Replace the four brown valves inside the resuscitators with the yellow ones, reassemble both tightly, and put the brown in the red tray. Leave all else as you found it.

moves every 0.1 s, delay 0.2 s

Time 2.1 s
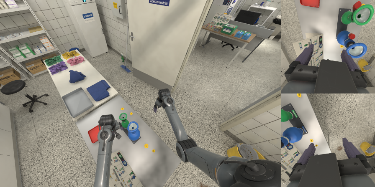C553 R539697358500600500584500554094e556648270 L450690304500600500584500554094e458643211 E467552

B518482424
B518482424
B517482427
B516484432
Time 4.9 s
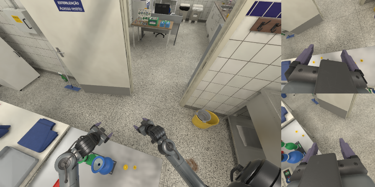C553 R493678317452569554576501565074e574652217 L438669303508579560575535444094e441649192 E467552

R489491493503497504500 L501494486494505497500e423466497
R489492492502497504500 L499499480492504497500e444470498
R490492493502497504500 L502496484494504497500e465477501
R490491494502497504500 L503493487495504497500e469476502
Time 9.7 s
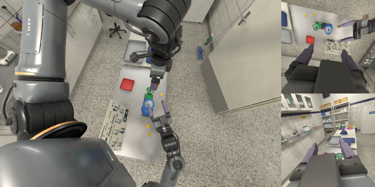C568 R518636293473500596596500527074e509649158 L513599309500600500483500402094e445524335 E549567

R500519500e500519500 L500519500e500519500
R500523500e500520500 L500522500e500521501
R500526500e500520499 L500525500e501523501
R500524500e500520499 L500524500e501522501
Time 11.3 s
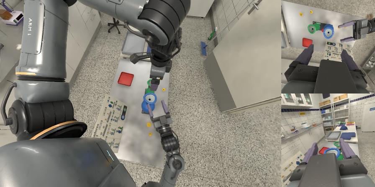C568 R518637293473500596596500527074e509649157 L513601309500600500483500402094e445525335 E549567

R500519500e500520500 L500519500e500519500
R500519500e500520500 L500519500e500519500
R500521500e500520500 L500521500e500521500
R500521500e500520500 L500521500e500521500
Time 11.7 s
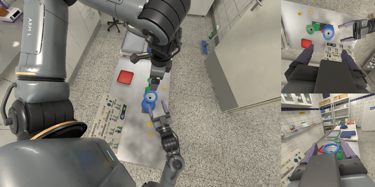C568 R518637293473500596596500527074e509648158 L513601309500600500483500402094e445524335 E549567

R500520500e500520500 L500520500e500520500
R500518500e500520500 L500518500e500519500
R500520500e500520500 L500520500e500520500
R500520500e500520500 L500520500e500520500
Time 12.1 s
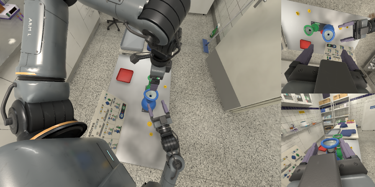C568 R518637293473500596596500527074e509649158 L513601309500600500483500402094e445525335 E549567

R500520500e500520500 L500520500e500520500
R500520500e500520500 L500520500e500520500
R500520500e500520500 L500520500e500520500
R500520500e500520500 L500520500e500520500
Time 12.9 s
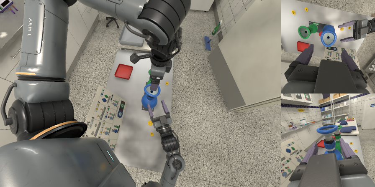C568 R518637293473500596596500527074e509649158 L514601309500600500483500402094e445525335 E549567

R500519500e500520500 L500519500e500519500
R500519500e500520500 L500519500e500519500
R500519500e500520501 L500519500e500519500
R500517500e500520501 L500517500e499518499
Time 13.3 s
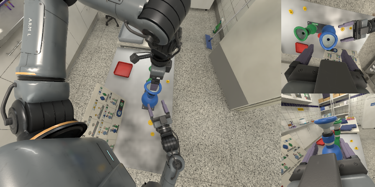C568 R518637293473500596596500527074e509648158 L513601309500600500483500402094e445524335 E549567

R500513500e500520501 L500513500e499516498
R500510500e501514501 L500510500e499512499
R500507500e500507500 L500506500e500507500
L500503500
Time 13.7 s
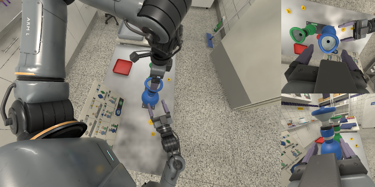C568 R518635293473500596596500527074e509649158 L513599309500600500483500402094e445524335 E549567

hold
hold
hold
R496503515 L500517500500499500500e501500500
R492505530 L501533500e503499499
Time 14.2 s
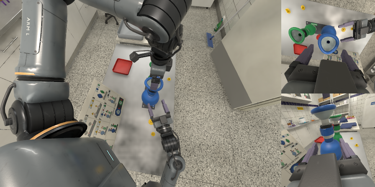C568 R518635293473500596596500527074e509649158 L513599309500600500483500402094e445524335 E549567

R491503533501500500500 L500532501e504498498
R493501526 L500523500e503496497
R496500518 L500517499499500500500e503497498
R497501513 L500514499e503499499
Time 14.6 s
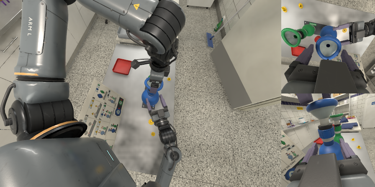C568 R515637303473500596596500527074e508650166 L514609309500600500483500401094e446524334 E549567

R497500511 L500511500
R497500510 L500508500
R498501508
R499500506 L500501500
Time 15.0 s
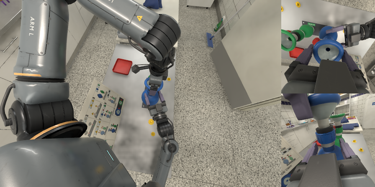C568 R514637309473500596596500527074e508650173 L514616309500600500483500401094e448523334 E549567

R499500503
hold
hold
R500500500500500500460 L500500500500500500460
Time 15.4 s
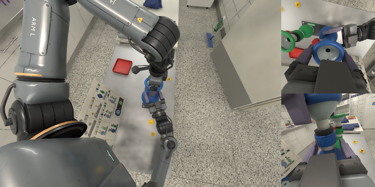C568 R513637312473500596596500527074e508649175 L514617309500600500483500401094e448524334 E549567

R500500500500500500460 L500500500500500500460
R500500500500500500460 L500500500500500500460
hold
L500500500500500500490
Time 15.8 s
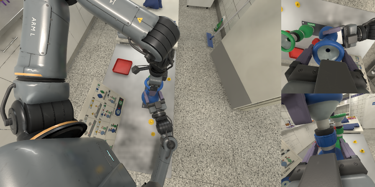C568 R513637312473500596596500527074e508649175 L514617309500600500483500401087e448524334 E549567

R500500500500500500460 L500500500500500500490
R500500500500500500460 L500500500500500500490
R500500500500500500490
R500500500500500500490
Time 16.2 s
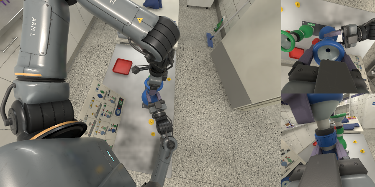C568 R513637312473500596596500527047e508649175 L514617309500600500483500401085e448524334 E549567

R501500500500500500490
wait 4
L500500500500506500500
L500499500500512500500
R500500500 L500498500500514500500
L500497500500512500500
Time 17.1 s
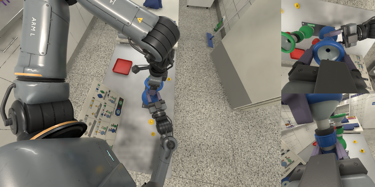C568 R513637312473500596596500527047e508649175 L514617309500600500475500403085e448524334 E549567

L500495500500508500500
L500491500
L500488500500498500500
L500487500500496500500e497492495
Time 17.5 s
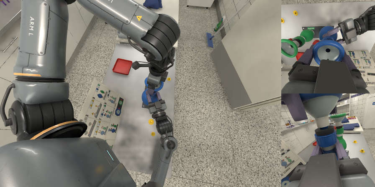C568 R513637312473500596596500527047e508649175 L514615309500600500463500407085e447523334 E549567

L500489500500495500500
L500493500500496500500
L501497500
L501499500500499500500
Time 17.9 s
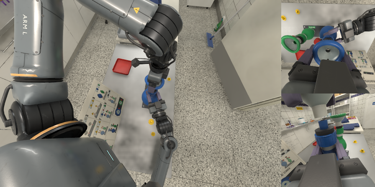C568 R513637312473500596596500527047e508649175 L513610309500600500469500405085e446520332 E549567

L500500500
hold
hold
hold
L499490500
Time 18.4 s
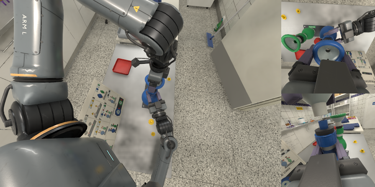C568 R513637312473500596596500527047e508649175 L514610309500600500470500405085e446520332 E549567

L498481502
L493484506500499500500
L487495510
L481510516500498500500
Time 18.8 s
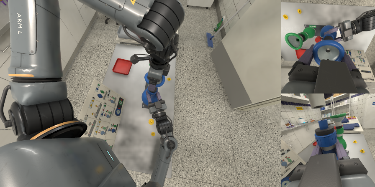C568 R513637312473500596596500527047e508649175 L512604310500600500471500404085e442518332 E549567

L476523521500498501500e477514510
L472535523500497501500e476520512
L471542524501496500500e475526513
L474547523501496500500e478530514
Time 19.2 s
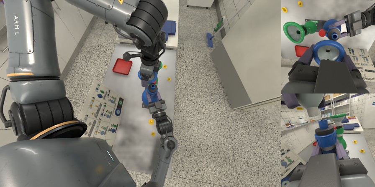C568 R513637312473500596596500527047e508649175 L504611317500600499473499404085e436522334 E549567

L477550521500496500500e483529512
L481552519500496500500e487532511
L483554517500496500500e488539511
L486556515501497500500e490545511
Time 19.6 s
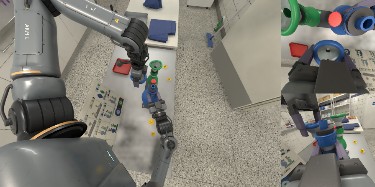C568 R513637312473500596596500527047e508649175 L492635328499600499480499402085e425538341 E549567

L488556514501497499500e491544508
L490557513e493543505
L492556511500499500500e496540504
L494551508500499500500e502533502
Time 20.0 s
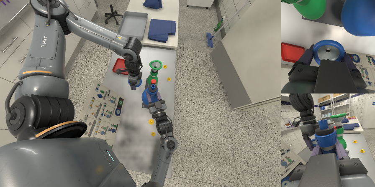C568 R513637312473500596596500527047e508649175 L486660334500600500484500401085e422557345 E549567

L497544505
L499532502
L500521501
L500515501
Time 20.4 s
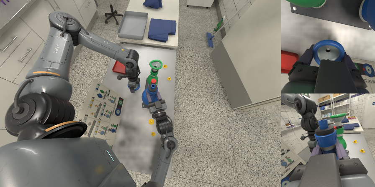C568 R513636312473500596596500527047e508649175 L484678337499600500485499401085e423566345 E549567

L501510500
L501507500
L501504500500500500510
L500504500
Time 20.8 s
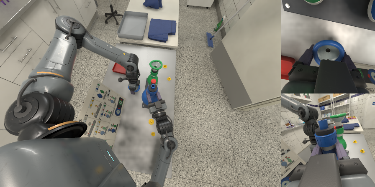C568 R513636312473500596596500527047e508649175 L484684337500600500485500401085e425570345 E549567

hold
hold
hold
hold
hold
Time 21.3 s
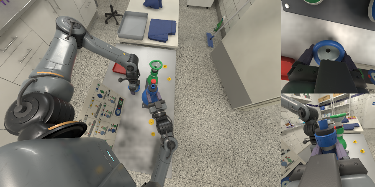C568 R513636312473500596596500527047e508649175 L484684337500600500485500401094e426570345 E549567

hold
hold
L500491500
L500482500500500500460
L500477500500500499460
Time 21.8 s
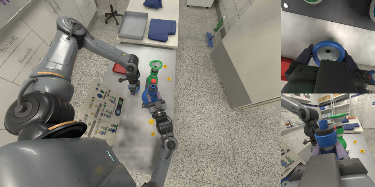C568 R513636312473500596596500527047e508649175 L484685337499600500485500401094e426571345 E549567

L500474500500503500460
L501469499500517500500e494484500
L503464498500532500500e495480499
L504464497500541500460
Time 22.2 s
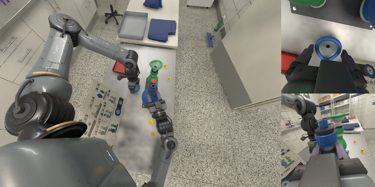C568 R513636312473500596596500527047e508649175 L484675337500600500483500401094e422567345 E549567

L505466496500545501467
L506468495500547501500
L507470494500548500500e502484499
L507472494500548500500e503483499
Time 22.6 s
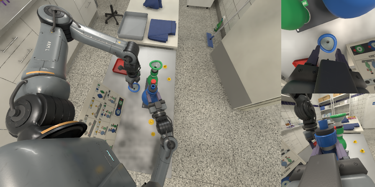C568 R513637312473500596596500527047e508649175 L485660335500600500432500427049e420560345 E549567

L507473494500548501500e506485499
L507474494500548501500e505486499
L507474494500548500500e504486498
L507475493500548500500e505486498
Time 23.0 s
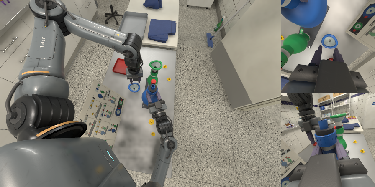C568 R513637312473500596596500527047e508649175 L488648333500600500400500491040e421553344 E549567

L508476493499548500500e506482497
L509477492499548500500e509476495
L510477492500548500500e510478495
L510477491500549500500e509483496
